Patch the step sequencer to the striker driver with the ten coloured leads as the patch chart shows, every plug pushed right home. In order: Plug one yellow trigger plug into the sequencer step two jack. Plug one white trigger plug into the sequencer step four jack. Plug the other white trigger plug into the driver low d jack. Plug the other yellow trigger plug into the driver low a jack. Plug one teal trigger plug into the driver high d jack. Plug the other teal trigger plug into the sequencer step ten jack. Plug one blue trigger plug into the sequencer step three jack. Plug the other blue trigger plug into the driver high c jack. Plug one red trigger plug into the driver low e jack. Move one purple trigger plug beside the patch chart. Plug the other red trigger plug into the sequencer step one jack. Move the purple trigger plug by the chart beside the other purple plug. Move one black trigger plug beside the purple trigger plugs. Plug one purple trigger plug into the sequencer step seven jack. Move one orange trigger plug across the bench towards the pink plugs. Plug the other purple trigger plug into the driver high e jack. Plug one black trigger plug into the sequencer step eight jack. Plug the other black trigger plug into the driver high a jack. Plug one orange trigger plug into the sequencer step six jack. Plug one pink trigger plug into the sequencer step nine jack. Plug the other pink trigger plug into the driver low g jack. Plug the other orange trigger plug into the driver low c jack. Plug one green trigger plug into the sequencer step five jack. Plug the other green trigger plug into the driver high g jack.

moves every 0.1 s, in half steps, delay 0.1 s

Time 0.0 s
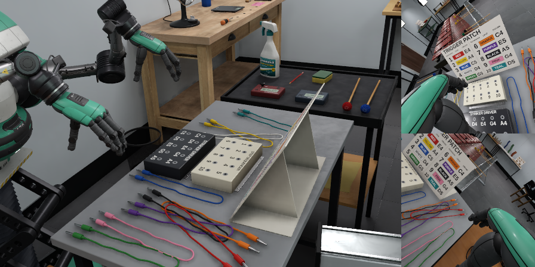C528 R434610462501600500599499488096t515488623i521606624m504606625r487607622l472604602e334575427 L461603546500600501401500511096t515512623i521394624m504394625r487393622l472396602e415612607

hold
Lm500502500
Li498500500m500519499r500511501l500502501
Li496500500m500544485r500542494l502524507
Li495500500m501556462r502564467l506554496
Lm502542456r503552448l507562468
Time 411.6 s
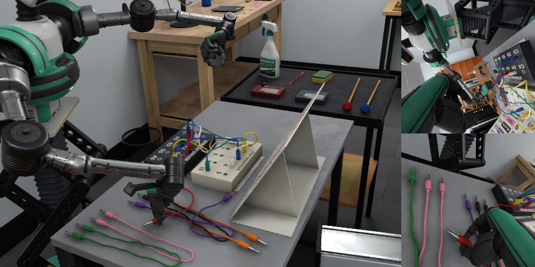C528 R459681484495600498463500593002t515535624i516558624m507544563r490542556l478542551e398605454 L507619618524543413596501527008t515470624i515437625m506457574r490460566l478461559e440580655

R500496500502538499500e473480482
R500496500500538500500
R500498500500538500500
R499500498500538500500
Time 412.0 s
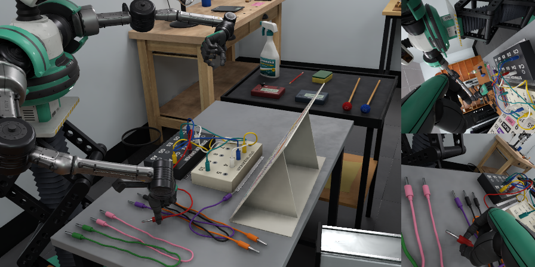C528 R459680484495600499491500600002t515535624i516558624m507545563r490542556l478542551e392602450 L507619618524543413596501527008t515470624i515437625m506457574r490460566l478461559e440580655

R501500497500538500500
R500500500500538500500
R500500500500538500500
R500498500502538499500
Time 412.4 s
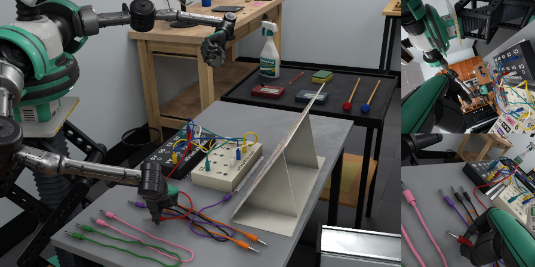C528 R460681484495600501521500598002t515535624i516558624m507545563r490542556l478542551e386598447 L507619618524543413596501527008t515470624i515437625m506457574r490460566l478461559e440580655

R500498500502538499500
R500500500499538498500
R497500499500538500500t503512496r500501500
R499502498500538500500
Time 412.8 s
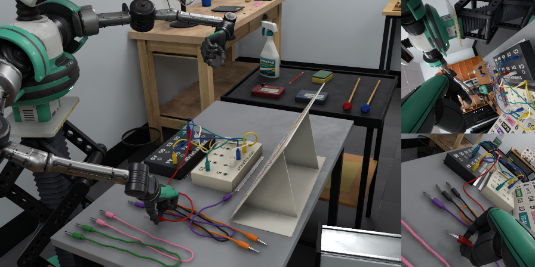C528 R460680484496600502544500590002t515535624i516558624m507545563r490542556l478542551e382595445 L507619618524543413596501527008t515470624i515437625m506457574r490460566l478461559e440580655

R500504500500538500500
R500508500500538500500
R500512500500536500500
R499516498500526500500
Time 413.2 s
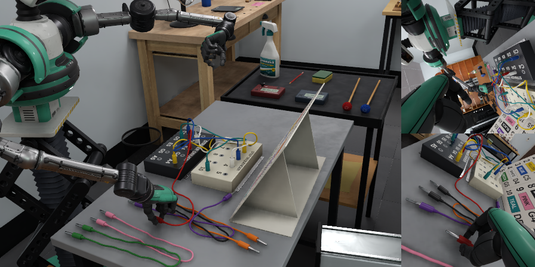C528 R460682484496600504569500572002t515535624i516558624m507545563r490543556l478542551e378591444 L507619618524543413596501527008t515470624i515437625m506457574r490460566l478461559e440580655

R500516500501514502500
R503512498508506509500
R504506495516502516500
R505506494523500523500
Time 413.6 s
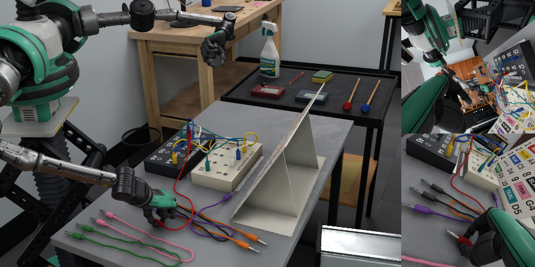C528 R460684484492599508574500567002t516535624i516558624m507545563r490543556l478542551e378592444 L507619618524543413596501527008t515470624i515437625m506457574r490460566l478461559e440580655

R507506493527500525500
R507506493530500526500
R505506494530498526500
R507506495530498526500
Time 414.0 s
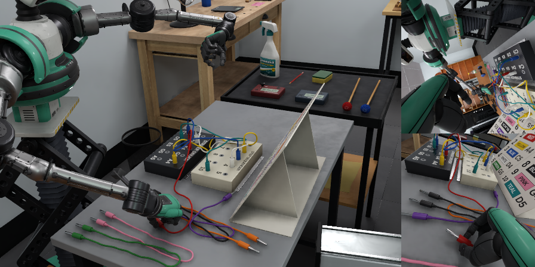C528 R460684483476593527574500567002t517535624i516559624m507545563r490543556l478542551e383598446 L507619618524543413596501527008t515470624i515437625m506457574r490460566l478461559e440580655

R507506495530500526500e547540526
R507508495528500527500
R504508495528498527500
R504506495526498524500
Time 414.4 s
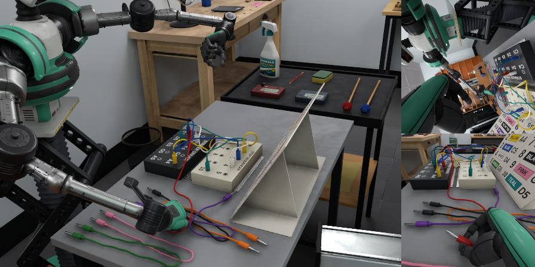C528 R461684482459580545574500567002t517535624i516558624m507545563r490543556l478542551e391606451 L507619618524543413596501527008t515470624i515437625m506457574r490460566l478461559e440580655

R502506496521500520500
R502504499512500511500
R500502500t499511496
hold
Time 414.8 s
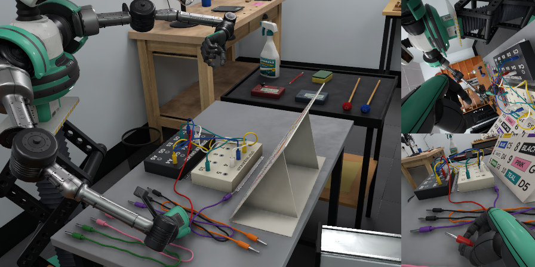C528 R461685482451568554574500567002t517535624i516558624m507545563r490543556l478542551e399613458 L507619618524543413596501527008t515470624i515437625m506457574r490460566l478461559e440580655

hold
hold
hold
hold
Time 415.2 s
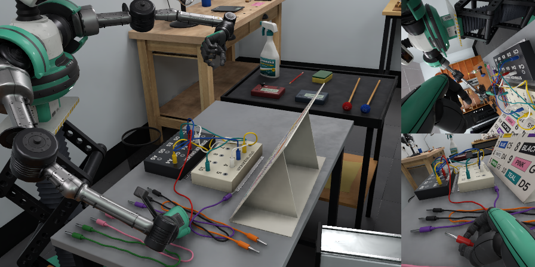C528 R461685482451568554574500567002t517535623i516558624m507545563r490543556l478542551e400613458 L507619618524543413596501527008t515470624i515437625m506457574r490460566l478461559e440580655

R500496500
R500488500
R501472502
R503454505498498497500
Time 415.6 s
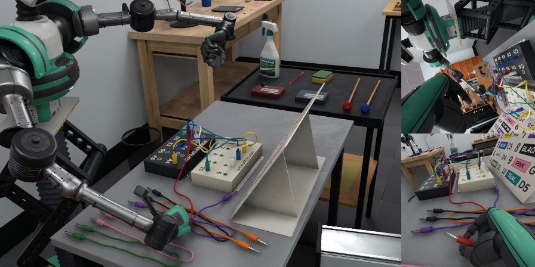C528 R461683482451568554574500567002t516535623i516558624m507545563r490543556l478542551e399612458 L507619618524543413596501527008t515470624i515437625m506457574r490460566l478461559e440580655

R511440517492494491500
R520432530484490484500
R528428541478488479500
R532428546476486475500
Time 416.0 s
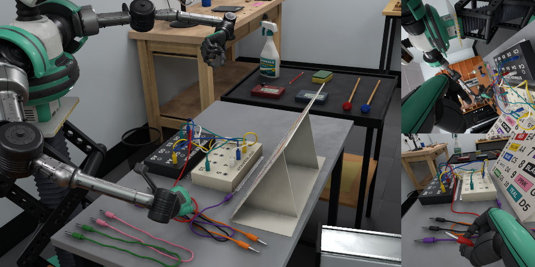C528 R464671486454576545570500571002t515535623i516558624m507545563r490543556l478542551e395606453 L507619618524543413596501527008t515470624i515437625m506457574r490460566l478461559e440580655

R533430548476486473500
R533432548478486471500e503466491
R533432548478486471500
R534434550478484471500
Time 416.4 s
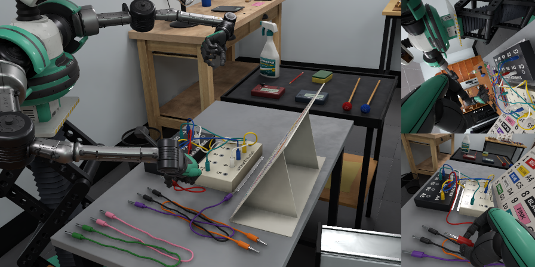C528 R473656496469592524562500579002t515535623i516558624m507545563r490543556l478542551e395597449 L507619618524543413596501527008t515470624i515437625m506457574r490460566l478461559e440580655

R546446553480484470500
R560458556480486470500
R572470560481486469500
R578476561480486468500
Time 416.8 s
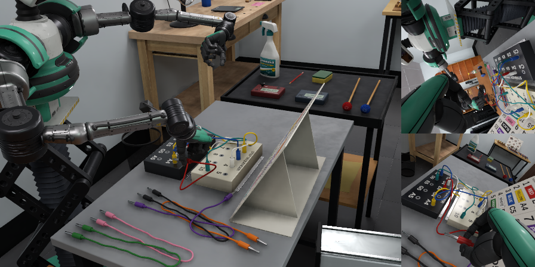C528 R483647505485598509554501584002t515535623i516558624m507545563r490543556l478542551e400596451 L507619618524543413596501527008t515470624i515437625m506457574r490460566l478461559e440580655

R581480561482484466500
R581480561482484466500
R577484566483486465500e558500545
R570490573483486465500e552498544
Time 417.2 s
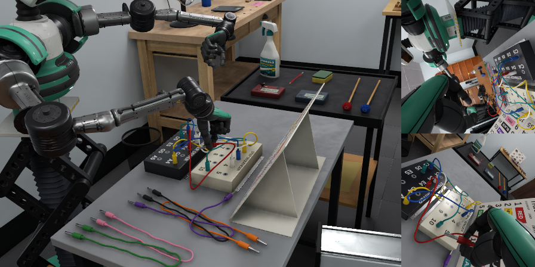C528 R501643518507600496545501589002t515535623i516558624m507545563r490543556l478542551e412598460 L507619618524543413596501527008t515470624i515437625m506457574r490460566l478461559e440580655

R560496580485486464500
R554500586486484466500
R552502590486484466500
R549504593488486465500
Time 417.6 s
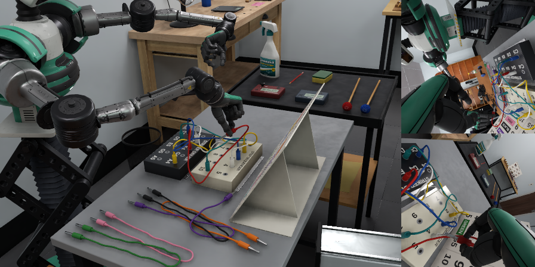C528 R515642534531594487535501594002t515535623i516558624m507545563r490543556l478542551e423599469 L507619618524543413596501527008t515470624i515437625m506457574r490460566l478461559e440580655

R546506592490486464500
R542506593491484462500
R534512593491484462500
R525520590491486462500e522516553
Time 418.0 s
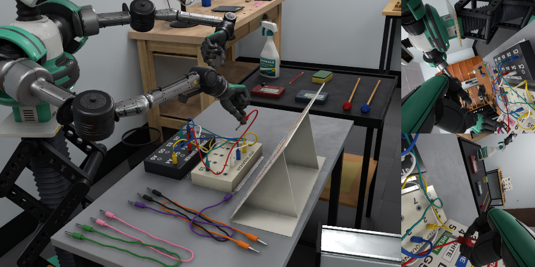C528 R525642553555582485525501597002t515535623i516558624m507545563r490543556l478542551e430601481 L507619618524543413596501527008t515470624i515437625m506457574r490460566l478461559e440580655

R520538571492486467500
R514552549494488470500
R510554525497490478500
R505542511499494484500
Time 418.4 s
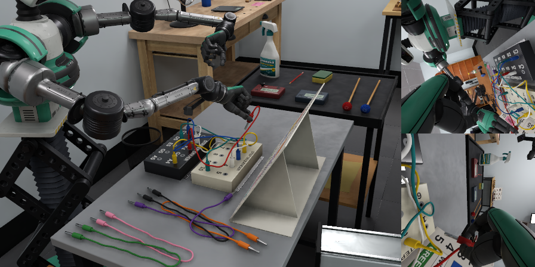C528 R530649567573567486517502599002t515535623i516558624m507545563r490543556l478542551e433606491 L507620618524543413596501527008t515470624i515437625m506457574r490460566l478461559e440580655

R502524503499496491500
hold
hold
hold
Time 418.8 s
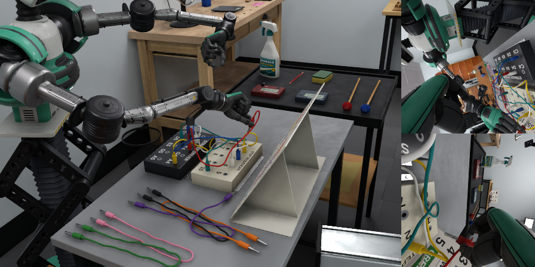C528 R531653568577563488514502599002t515535623i516558624m507545563r490543556l478542551e432609492 L507619618524543413596501527008t515470624i515437625m506457574r490460566l478461559e440580655

hold
hold
hold
R501500497
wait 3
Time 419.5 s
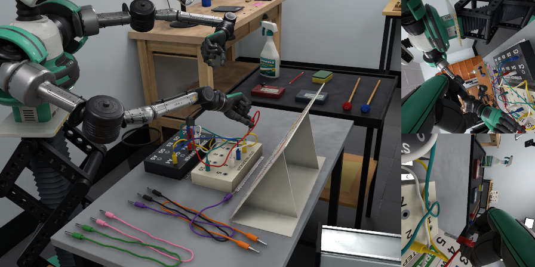C528 R531653567577563488514502599002t515535623i516558624m507545563r490543556l478542551e432609492 L507619618524543413596501527008t515470624i515437625m506457574r490460566l478461559e440580655

R500504500507500493500
R503510501513500487500
R502520499514500485500
R502528499511500488500
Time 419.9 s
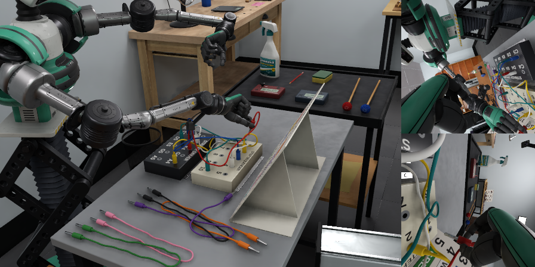C528 R532654568580559491514496599002t515535623i516558624m507545563r490543556l478542551e430612491 L507619618524543413596501527008t515470624i515437625m506457574r490460566l478461559e440580655

R500532500506502491500
R501528502
R500516500
hold
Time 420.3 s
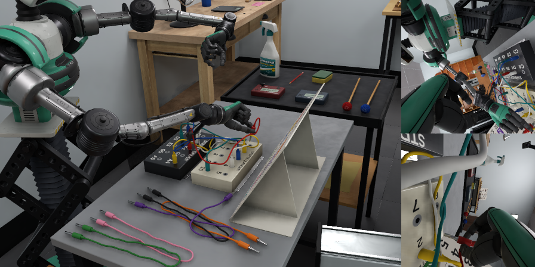C528 R532660568583555492515491599002t514535623i516558624m507545563r490543556l478542551e427618493 L507619618524543413596501527008t515470624i515437625m506457574r490460566l478461559e440580655

R500500500
hold
hold
hold
hold
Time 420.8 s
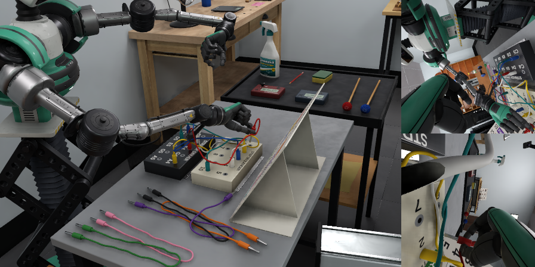C528 R532661568583555492515491598002t514535623i516558624m507545563r490543556l478542551e427619493 L507619618524543413596501527008t515470624i515437625m506457574r490460566l478461559e440580655

R498508501
R498514501
R498516501
R498512501
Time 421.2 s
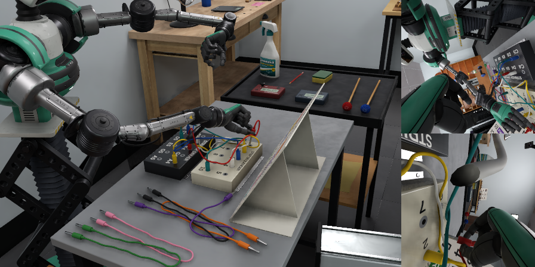C528 R532662568583555492515491599002t514535623i516558624m507545563r490543556l478542551e427619494 L507619618524543413596501527008t515470624i515437625m506457574r490460566l478461559e440580655

R500512500
R500510500
hold
hold
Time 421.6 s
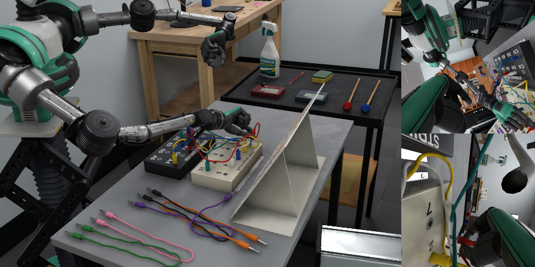C528 R532665568583555492515491599002t514535623i516558624m507545563r490543556l478542551e426620495 L507619618524543413596501527008t515470624i515437625m506457574r490460566l478461559e440580655

hold
R496502501
R490502500
R486502500
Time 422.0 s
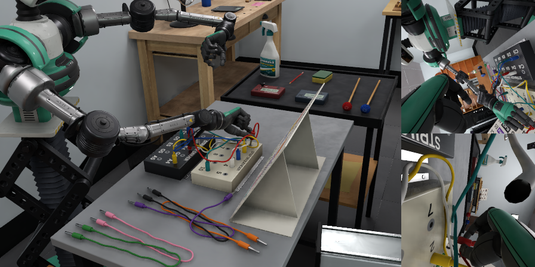C528 R531665568583555492515491598002t514535623i516558624m507545563r490543556l478542551e426621495 L507619618524543413596501527008t515470624i515437625m506457574r490460566l478461559e440580655

R486502500
R488506501
R490510500
R494512499
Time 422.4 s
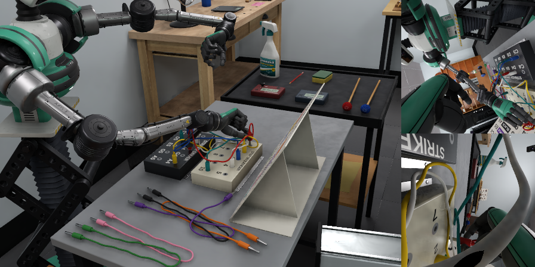C528 R529666568583555492515491598002t514535623i516559624m507545563r490543556l478542551e424623494 L507619618524543413596501527008t515470624i515437625m506457574r490460566l478461559e440580655

R497514499
hold
hold
hold
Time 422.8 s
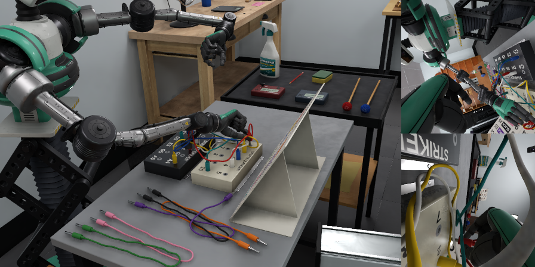C528 R529667568584554493515491598002t512535623i516559624m507545563r490543556l478542551e424623494 L507619618524543413596501527008t515470624i515437625m506457574r490460566l478461559e440580655

Rt505520493i504480492m500500501r500500501l501499501
Rt507532485i506469484
Rt507533484i505467482
R498510497t507533483i503467481m500500499r499500499
R499512498i505467481l500501499
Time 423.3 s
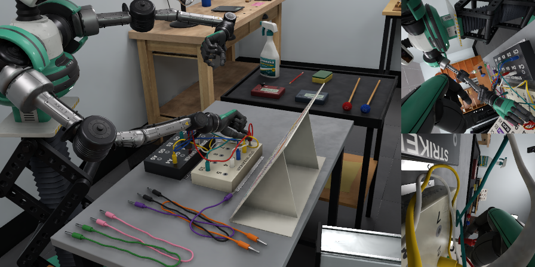C528 R528667568583555493515491598000t511537623i518558624m507545564r490543557l479541552e423623494 L507619618524543413596501527008t515470624i515437625m506457574r490460566l478461559e440580655

R501518497t509534483i506466481
R499526496
R499532496
R501530497
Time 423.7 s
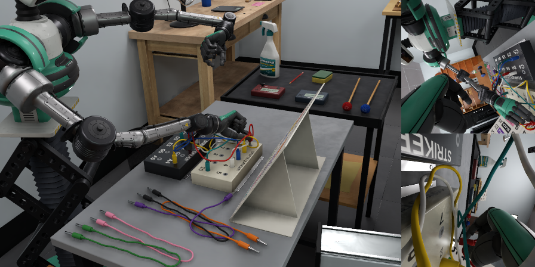C528 R528669568584554493515490598000t509537623i516558624m507545563r489543556l478542551e423624495 L506619618524543413596501527008t515470624i515437625m506457574r490460566l478461559e440580655

R498532497
hold
R501528497498500504500
Rt513535483i507466481
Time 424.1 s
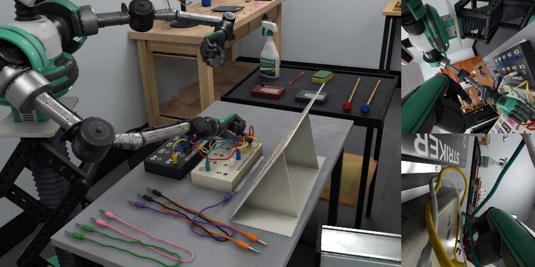C528 R528670568584554493514490598000t506537622i516557624m507545563r489543556l478542551e423625496 L506619618524543413596501527008t515470624i515437625m506457574r490460566l478461559e440580655

R502524496
hold
R502524496
R502526496
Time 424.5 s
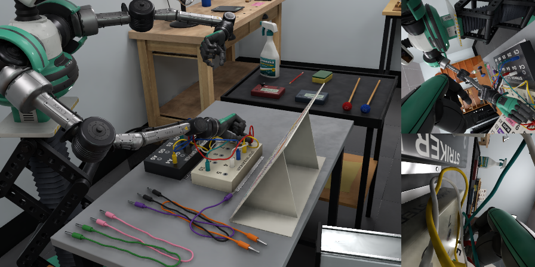C528 R528670569584554494514489598000t505536622i516555624m507545563r489543556l478542551e423625496 L506619618524543413596501527008t515470624i515437625m506457574r490460566l478461559e440580655

R504526495
R505524494t516537482i507469481
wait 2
R504524495
R503524493
hold
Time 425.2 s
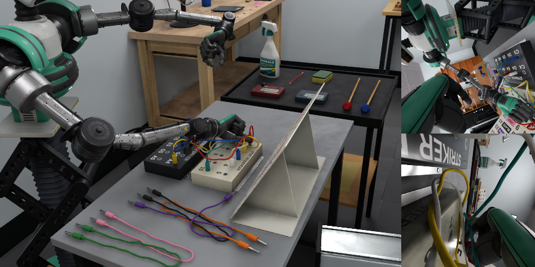C528 R528671569584554494514489598000t503536622i517553624m507545563r489543556l478542551e423625496 L506619618524543413596501527008t515470624i515437625m506457574r490460566l478461559e440580655

R503526493
R503528493
hold
hold
hold
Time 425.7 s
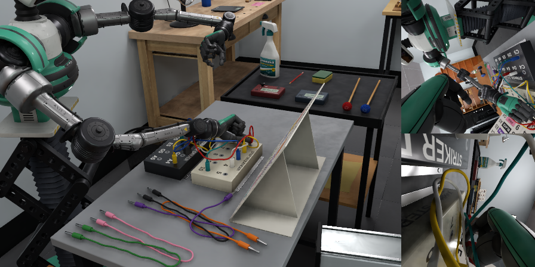C528 R528671569584554494514489598000t502536622i517553624m507545563r489543556l478542551e422626496 L506619618524543413596501527008t515470624i515437625m506457574r490460566l478461559e440580655

R504528495
R504530495
hold
hold
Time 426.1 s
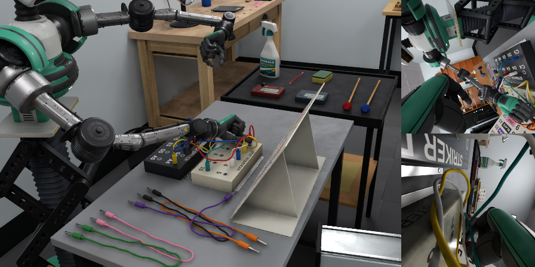C528 R528671569584553494514489598000t502536622i517553624m507545563r489543556l478542551e422626496 L506619618524543413596501527008t515470624i515437625m506457574r490460566l478461559e440580655

R503530493
R503532493
hold
R504528495
hold
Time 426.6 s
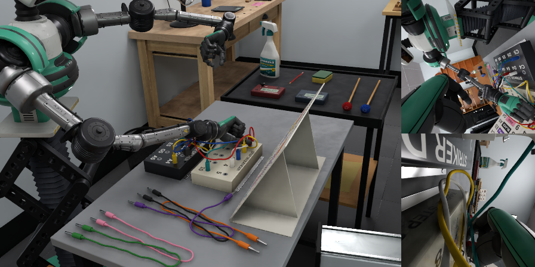C528 R528673569584554494514489598000t502537622i517553624m507545563r489543556l478542551e422626496 L506619618524543413596501527008t515470624i515437625m506457574r490460566l478461559e440580655

R504520495
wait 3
R504522495
R504524495
hold
hold
R503512498t516534485i506471484m500500501r500500501l500500501
R502500499t514519494i503485493m500499505r501498503l501498502
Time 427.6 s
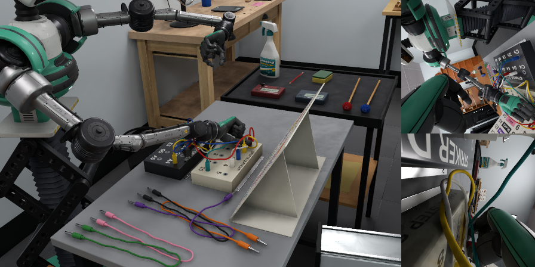C528 R528673569584554494514489598000t502537622i517553624m507545563r489543556l478542551e422626497 L506619618524543413596501527008t515470624i515437625m506457574r490460566l478461559e440580655

R503498501t511501501i499503500m499499510r500499505l501499504
Rt510495502i498509502m499500507r500498505l501498504
Rt511495502i498511502m499500506r500499504l500499503
Rt508495501i498510502m500500502r500500502
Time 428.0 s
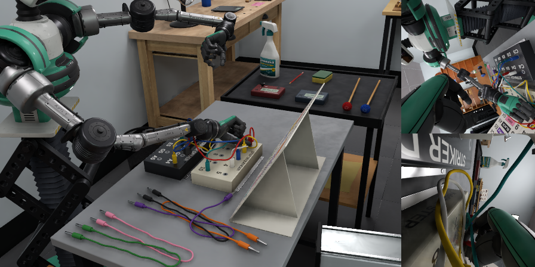C528 R528673569583555493515491598000t510534624i516556624m506544571r490541561l479540555e422626496 L507619618524543413596501527008t515470624i515437625m506457574r490460566l478461559e440580655

R500502500t507495501i499504500m500500502r500500502l500500502
Rt506496500i499500499m500500501r500500502
Rm500500501r500500502
R499502498t506497501i500499500r500500502l500500502
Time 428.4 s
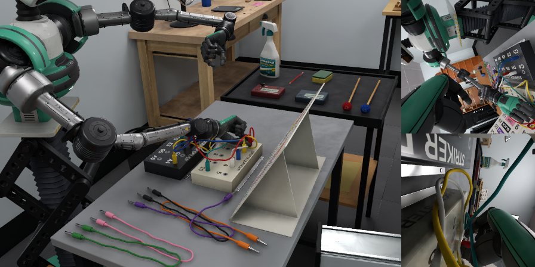C528 R528672569583555493514491599008t514531624i515563625m506544574r490541564l478540557e423625496 L507619618524543413596501527008t515470624i515437625m506457574r490460566l478461559e440580655

R499498498t506497501r500500502
R502494499496500505500t506497501
R503490498491500508500
R505486497488500511500l501499501
